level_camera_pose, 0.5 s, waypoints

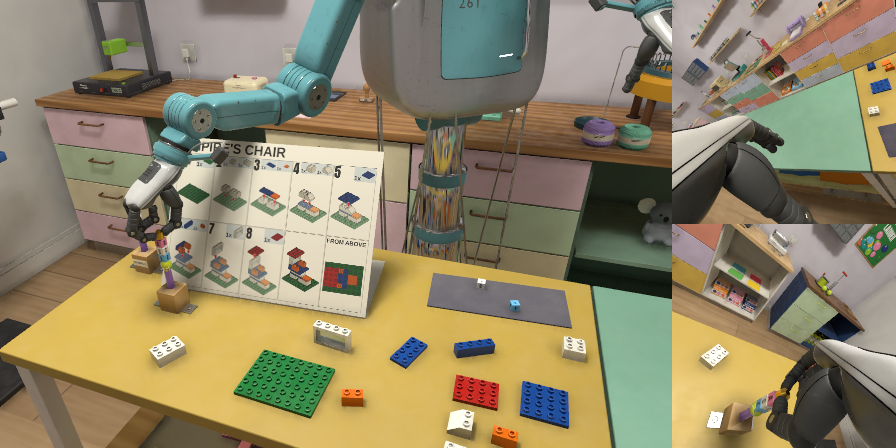R -322 431 735, 1 100 -1, -74 0 -67, 2, tips 18 34 106, 18 58 108, 6 43 65. L 558 231 862, 0 100 0, -32 0 95, 96, tips 15 12 123, 21 -106 124, 4 -106 125. Base. Camera 580, -1 49 87, 100 2 0
R420608434501600499426500433002t500500500i500500500m500500500 L640558465500600500468500595096t500500500i500500500m500500500 B500500500

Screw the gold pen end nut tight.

R420608434500600500407500536000t500507497i501493497m500501498
